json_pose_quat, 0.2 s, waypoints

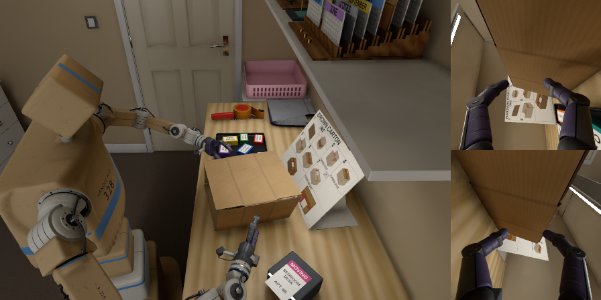R 542 -219 120, 58 81 0, 0 0 100, 60, tips 0 -38 146, 0 38 147. L 548 159 121, 56 -83 -1, 0 1 -100, 60, tips 0 39 146, 0 -38 147. Base. Camera 316 -777 872, 18 78 -60, 97 -24 -2
{"right": {"position": [0.542, -0.219, 0.120], "rotation": [0.216, 0.216, 0.672, 0.675], "gripper": 0.060, "thumb": [0.000, -0.038, 0.146], "index": [0.000, 0.038, 0.147]}, "left": {"position": [0.548, 0.159, 0.121], "rotation": [0.209, -0.207, 0.678, -0.673], "gripper": 0.060, "thumb": [0.000, 0.039, 0.146], "index": [0.000, -0.038, 0.147]}, "base": [0.000, 0.000, 0.000]}

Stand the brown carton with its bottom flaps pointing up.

{"right": {"position": [0.542, -0.196, 0.119], "rotation": [0.219, 0.220, 0.671, 0.674], "thumb": [0.000, -0.039, 0.146]}, "left": {"position": [0.548, 0.154, 0.121]}}
